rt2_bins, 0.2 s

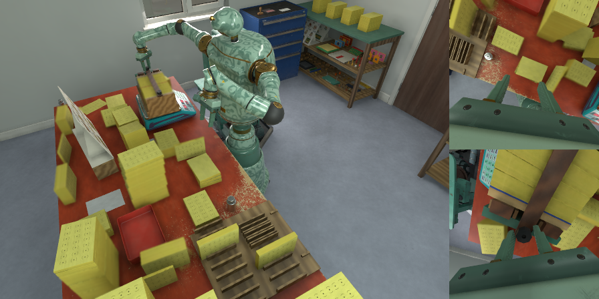R 295 -693 282, 0 1 -100, 91 41 0, 38. L 409 242 410, 25 0 -97, 0 -100 0, 58. Base. Camera 920 1107 1156, -42 -60 -68, -80 60 -4

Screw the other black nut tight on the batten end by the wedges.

0 128 129 128 128 128 137 255 128 128 128 128 128 128 120 128 128 128
